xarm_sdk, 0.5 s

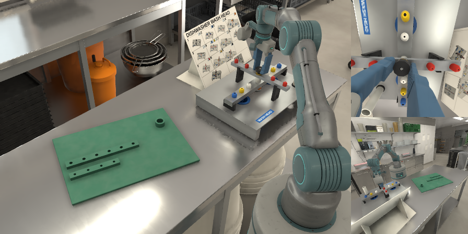R 697 -272 176, 0 1 -100, 100 10 0, 35. Base. Camera -402 640 1041, 69 -32 -64, -42 -91 1
arm.set_servo_cartesian([696.6, -272.4, 175.5, -179.9, -0.5, 95.6])
arm.set_gripper_position(335)
base.move(0.0, 0.0, 0.0)

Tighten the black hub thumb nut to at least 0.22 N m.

arm.set_servo_cartesian([697.7, -272.2, 174.8, -179.6, -0.1, 95.1])
arm.set_gripper_position(456)
base.move(0.0, 0.1, 0.0)
